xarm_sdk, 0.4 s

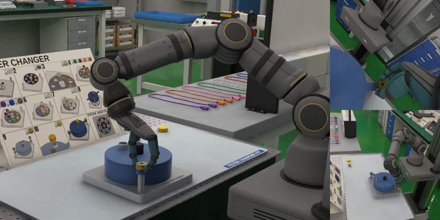R 336 296 104, 1 0 -100, -100 -7 -1, 23, tips 13 22 105, 20 57 105, 6 57 106. Base. Camera -423 1173 537, 60 -76 -26, -77 -63 4
arm.set_servo_cartesian([335.9, 296.4, 103.9, -179.6, 0.2, -86.0])
arm.set_gripper_position(239)
arm.move_thumb(12.6, 21.6, 104.9)
arm.move_index(20.1, 56.8, 105.3)
arm.move_middle(5.8, 56.8, 105.9)
base.move(0.0, 0.0, 0.0)

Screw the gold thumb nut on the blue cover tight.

arm.set_servo_cartesian([335.9, 296.3, 103.3, -179.4, -0.2, -86.3])
arm.set_gripper_position(61)
arm.move_thumb(13.2, 30.6, 102.3)
arm.move_index(19.4, 52.4, 104.1)
arm.move_middle(4.9, 50.4, 103.9)
base.move(0.0, -0.1, 0.0)
